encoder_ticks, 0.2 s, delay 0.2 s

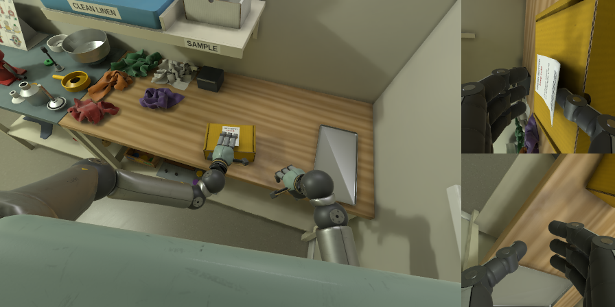R joints -16 4 -10 119 -15 -78 -10, 446 -146 135, 40 11 -91, 73 56 39, 25, tips 0 -22 145, 23 21 146, 0 21 146, -23 21 147. L joints 40 26 -107 81 57 -44 58, 603 86 123, 93 -8 -35, -35 2 -94, 32, tips 0 28 143, 23 -21 147, 0 -21 147, -23 -21 147. Torso joints 927. Base. Head 8 59. Camera 120 10 838, 51 8 -86, 15 -99 0
1868,2094,1939,3401,1882,1164,1937,25,0,-22,145,23,21,146,0,21,146,-23,21,147,2498,2340,834,2973,2695,1551,2705,32,0,28,143,23,-21,147,0,-21,147,-23,-21,147,927,0,0,2048,2144,2718

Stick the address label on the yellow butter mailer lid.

1868,2094,1939,3402,1882,1163,1937,26,0,-23,145,23,21,147,0,21,146,-23,21,147,2502,2346,837,2984,2693,1547,2699,32,0,28,146,23,-21,146,0,-21,147,-23,-21,147,927,0,0,2048,2144,2718
